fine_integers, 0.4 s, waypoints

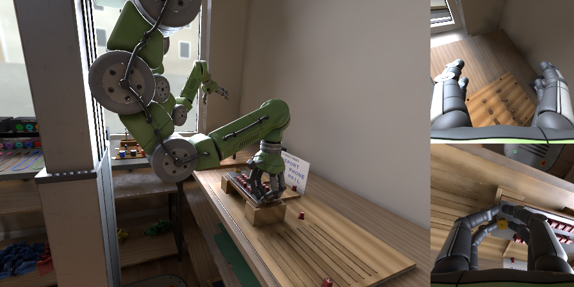R 391 -158 103, 1 0 -100, -32 95 0, 2, tips 19 -11 144, 18 7 143, -18 18 146, -18 -18 146. L 498 572 352, 59 52 -62, 78 -57 26, 126, tips 18 74 147, 18 -74 147, -18 -74 147, -18 74 147. Base. Camera 26 -619 425, 36 89 -27, 93 -36 5
39063,-15772,10263,-5041,30948,31,182,1861,-1077,14375,1842,705,14285,-1842,1821,14627,-1842,-1791,14604,49848,57199,35190,-23143,-13545,-12790,12610,1842,7400,14658,1842,-7406,14654,-1842,-7406,14654,-1842,7407,14654,0,0,0

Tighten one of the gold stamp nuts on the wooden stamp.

38996,-14859,10212,2729,31270,78,0,1862,-40,13827,1842,-722,13465,-1842,-766,13456,-1842,662,13436,49871,57201,35176,-23153,-13555,-12781,12610,1842,7401,14657,1842,-7409,14653,-1842,-7409,14653,-1842,7408,14653,3,4,1
